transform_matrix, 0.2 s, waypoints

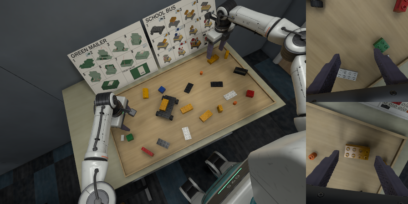R 564 -495 76, 0 0 -100, -13 -99 0, 78. L 590 119 94, 0 0 -100, -63 78 0, 73. Base. Camera 260 78 811, 40 -15 -90, -65 -74 -17
right matrix: 0.992 -0.126 -0.002 0.564 -0.126 -0.992 -0.004 -0.495 -0.002 0.004 -1.000 0.076; gripper: 0.078
left matrix: -0.778 -0.629 0.001 0.590 -0.629 0.778 -0.002 0.119 0.000 -0.002 -1.000 0.094; gripper: 0.073
base: 0.000 0.000 0.000

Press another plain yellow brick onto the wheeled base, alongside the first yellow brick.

right matrix: 0.992 -0.126 -0.002 0.563 -0.126 -0.992 -0.004 -0.495 -0.001 0.004 -1.000 0.067
left matrix: -0.777 -0.629 0.001 0.590 -0.629 0.777 0.000 0.120 0.000 -0.001 -1.000 0.094
